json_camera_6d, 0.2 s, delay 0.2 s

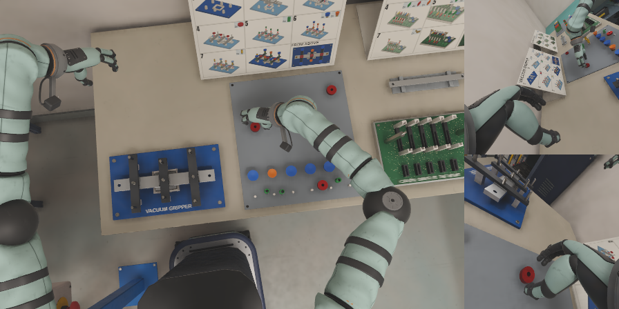R 71 -90 1029, 2 17 99, -93 -35 8, 44, tips 12 11 105, 20 68 106, 6 68 106. L -295 -181 789, 0 17 99, -79 61 -10, 50, tips 13 -8 105, 20 -71 106, 5 -71 106. Base. Camera 1042, 0 -17 -99
{"right": {"position": [0.071, -0.090, 1.029], "rotation": [-0.361, 0.920, -0.154, -0.933, -0.353, 0.075], "gripper": 0.044, "thumb": [0.012, 0.011, 0.105], "index": [0.020, 0.068, 0.106], "middle": [0.006, 0.068, 0.106]}, "left": {"position": [-0.295, -0.181, 0.789], "rotation": [0.618, 0.775, -0.132, -0.787, 0.609, -0.100], "gripper": 0.050, "thumb": [0.013, -0.008, 0.105], "index": [0.020, -0.071, 0.106], "middle": [0.005, -0.071, 0.106]}, "base": [0.000, 0.000, 0.000]}

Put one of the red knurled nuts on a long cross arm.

{"right": {"position": [0.070, -0.088, 1.039], "rotation": [-0.361, 0.919, -0.156, -0.932, -0.355, 0.068], "gripper": 0.045, "thumb": [0.013, 0.010, 0.105], "index": [0.020, 0.068, 0.106], "middle": [0.006, 0.068, 0.106]}, "left": {"position": [-0.295, -0.181, 0.789], "rotation": [0.618, 0.775, -0.132, -0.787, 0.609, -0.100], "gripper": 0.050, "thumb": [0.013, -0.008, 0.105], "index": [0.020, -0.071, 0.105], "middle": [0.005, -0.071, 0.106]}, "base": [0.000, 0.000, 0.000]}
